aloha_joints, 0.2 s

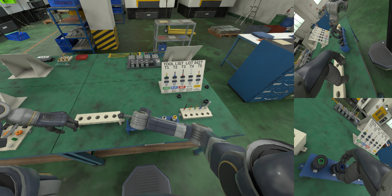R joints 14 39 -82 101 2 -101 83, 427 -4 145, 0 0 -100, 97 -26 0, 41, tips 16 18 124, 25 74 125, 7 75 125, -10 43 56, -22 41 51. L joints 94 61 -71 96 99 -101 -73, 341 375 253, 0 0 -100, -25 97 0, 40, tips 15 -19 124, 24 -74 125, 7 -74 125, -10 -40 66, -21 -39 60. Torso joints 734. Base. Camera 110 -4 741, 64 -6 -77, -9 -100 0
[1.634, 1.064, -1.242, 1.679, 1.724, -1.767, -1.268, 0.42, 0.015, -0.019, 0.124, 0.024, -0.074, 0.125, 0.007, -0.074, 0.125, -0.010, -0.040, 0.066, -0.021, -0.039, 0.060, 0.243, 0.676, -1.424, 1.756, 0.030, -1.771, 1.442, 0.43, 0.016, 0.018, 0.124, 0.025, 0.074, 0.125, 0.007, 0.075, 0.125, -0.010, 0.043, 0.056, -0.022, 0.041, 0.051, 0.734, 0.000, 0.000, 0.000]

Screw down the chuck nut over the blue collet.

[1.633, 1.065, -1.241, 1.679, 1.725, -1.766, -1.266, 0.42, 0.015, -0.019, 0.124, 0.024, -0.074, 0.125, 0.007, -0.074, 0.125, -0.010, -0.041, 0.066, -0.021, -0.039, 0.059, 0.516, 0.743, -1.610, 1.864, 0.194, -1.443, 1.074, 0.48, 0.015, 0.016, 0.124, 0.024, 0.078, 0.126, 0.006, 0.077, 0.125, -0.010, 0.042, 0.060, -0.022, 0.039, 0.056, 0.733, 0.000, 0.000, 0.000]
